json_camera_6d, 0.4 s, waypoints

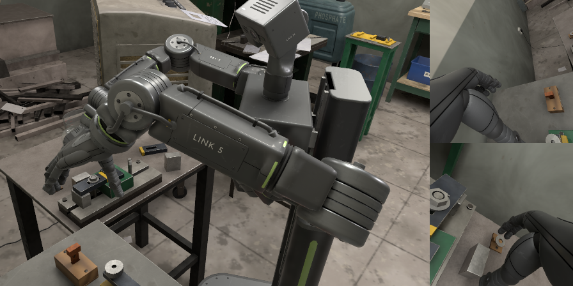R -407 58 1147, -9 85 52, -79 26 -56, 66, tips 12 0 104, 20 79 106, 6 79 105, -8 34 55, -18 32 50. L -202 70 612, -8 85 52, 98 15 -10, 81, tips 13 10 103, 18 -89 104, 3 -90 105, -11 -90 102, -24 -88 86. Base. Camera 1548, 8 -85 -52
{"right": {"position": [-0.407, 0.058, 1.147], "rotation": [0.612, 0.457, -0.646, -0.786, 0.262, -0.559], "gripper": 0.066, "thumb": [0.012, 0.000, 0.104], "index": [0.020, 0.079, 0.106], "middle": [0.006, 0.079, 0.105], "ring": [-0.008, 0.034, 0.055], "little": [-0.018, 0.032, 0.050]}, "left": {"position": [-0.202, 0.070, 0.612], "rotation": [0.169, -0.507, 0.845, 0.983, 0.155, -0.103], "gripper": 0.081, "thumb": [0.013, 0.010, 0.103], "index": [0.018, -0.089, 0.104], "middle": [0.003, -0.090, 0.105], "ring": [-0.011, -0.090, 0.102], "little": [-0.024, -0.088, 0.086]}, "base": [0.000, 0.000, 0.000]}

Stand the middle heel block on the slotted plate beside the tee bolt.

{"right": {"position": [-0.408, 0.066, 1.152], "rotation": [0.632, 0.450, -0.631, -0.770, 0.275, -0.575], "gripper": 0.066, "thumb": [0.012, 0.000, 0.104], "index": [0.020, 0.079, 0.106], "middle": [0.006, 0.078, 0.105], "ring": [-0.008, 0.034, 0.055], "little": [-0.018, 0.033, 0.051]}, "left": {"position": [-0.202, 0.070, 0.612], "rotation": [0.169, -0.507, 0.845, 0.983, 0.154, -0.104], "gripper": 0.081, "thumb": [0.013, 0.010, 0.103], "index": [0.018, -0.089, 0.104], "middle": [0.003, -0.090, 0.105], "ring": [-0.011, -0.090, 0.102], "little": [-0.024, -0.088, 0.086]}, "base": [0.000, 0.000, 0.000]}
